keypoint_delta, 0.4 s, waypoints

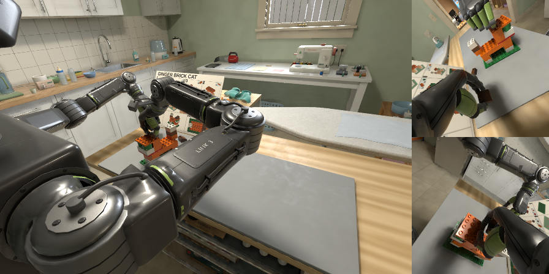R -225 366 644, 0 100 -2, -75 1 66, 0, tips 19 39 103, 19 56 104, 7 43 71, -10 40 63, -21 39 57. L -292 411 853, 2 100 -3, -85 3 52, 25, tips 14 -25 124, 23 -65 126, 6 -65 125, -10 -43 56, -22 -42 51. Base. Camera 490, -3 51 86, 100 6 0

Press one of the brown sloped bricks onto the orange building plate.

R493484490506500493490500507t499489503i498509503m500500502r500500502l500500502 L500500498512500493488500507t504462484i498521492m500519492r500500500l501500500 B500501500
